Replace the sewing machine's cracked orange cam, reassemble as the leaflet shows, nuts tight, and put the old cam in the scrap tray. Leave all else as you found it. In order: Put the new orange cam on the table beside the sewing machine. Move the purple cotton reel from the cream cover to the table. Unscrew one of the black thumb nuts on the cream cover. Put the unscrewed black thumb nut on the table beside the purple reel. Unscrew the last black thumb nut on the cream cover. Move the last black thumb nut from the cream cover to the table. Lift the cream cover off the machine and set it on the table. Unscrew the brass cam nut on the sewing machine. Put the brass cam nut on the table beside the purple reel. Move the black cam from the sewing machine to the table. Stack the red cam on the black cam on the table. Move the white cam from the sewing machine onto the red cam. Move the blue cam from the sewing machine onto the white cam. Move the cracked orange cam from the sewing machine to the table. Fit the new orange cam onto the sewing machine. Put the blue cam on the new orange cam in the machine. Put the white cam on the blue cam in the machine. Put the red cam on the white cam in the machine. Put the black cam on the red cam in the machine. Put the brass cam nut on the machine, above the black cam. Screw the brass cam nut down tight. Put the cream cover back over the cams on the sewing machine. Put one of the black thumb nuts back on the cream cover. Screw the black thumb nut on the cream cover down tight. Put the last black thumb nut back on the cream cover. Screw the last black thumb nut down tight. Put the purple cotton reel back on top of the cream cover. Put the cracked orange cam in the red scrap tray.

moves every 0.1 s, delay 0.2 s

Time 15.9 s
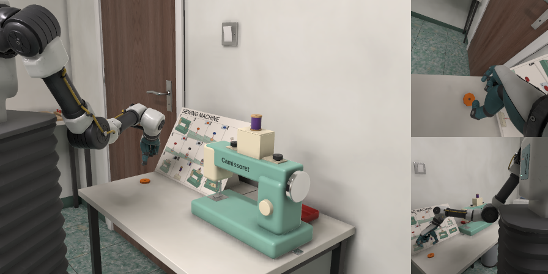C514 R439622618486599498485500599034t516513610i515581611m506543574r490540566l478539559e415569526

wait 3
R500504498
R501511497
R501519496501499500500
R501522497
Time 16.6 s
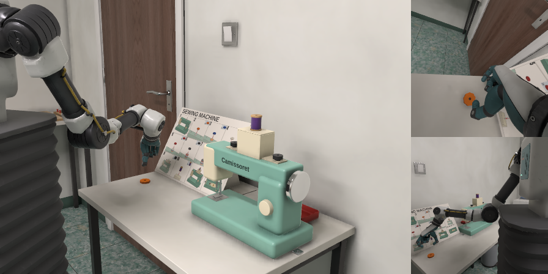C514 R439625618486599497485500599034t516513610i515581611m506543574r490540566l478539559e415569526

R500524498
R499523499
R498522500
R498521500
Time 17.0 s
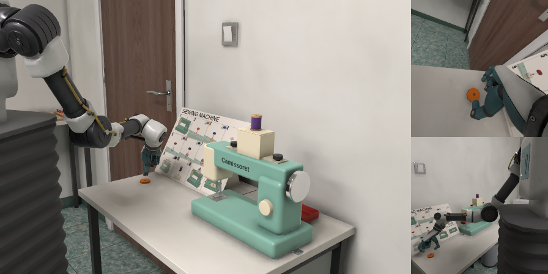C514 R440635617486599498484500599034t516513610i515581611m506543574r490540566l478539559e416568527

R499515500
R499509499
hold
R499503498t499499501
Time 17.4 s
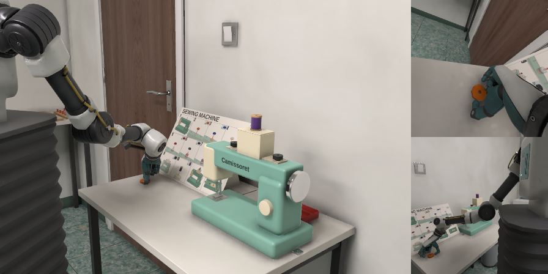C514 R440642618486599498484499599034t516513609i515581611m506543574r490540566l478539559e417565530

Ri500499500
Rt498499502
hold
Rt500505498i501495497
hold
Rt500505497i501496497
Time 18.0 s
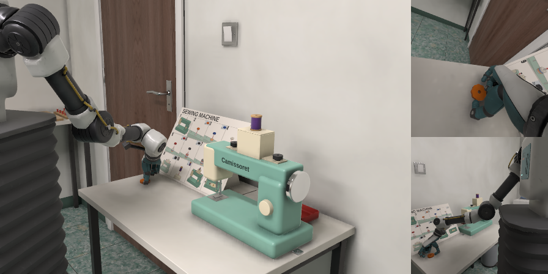C514 R440642618487599498484499599034t516513609i515580611m506543574r490540566l478539559e417565530

Rt500504499i500497499
Rt500505500i500495500
hold
Rt500504500i500495500
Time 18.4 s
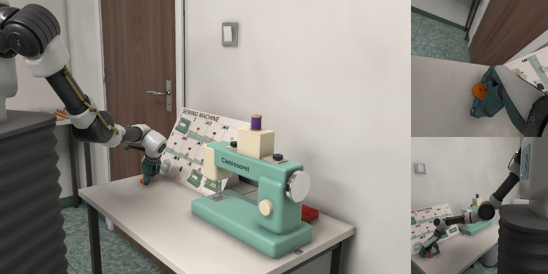C514 R440643618486599498484500599026t517518606i516575607m506543574r490540566l478539559e417565530

Rt500501500i500499499
Rt500503499i501496498m500500498r500501498l501500498
Rt500506498i501493497m500500497r500500497
Rt500507499m500500497l501501497
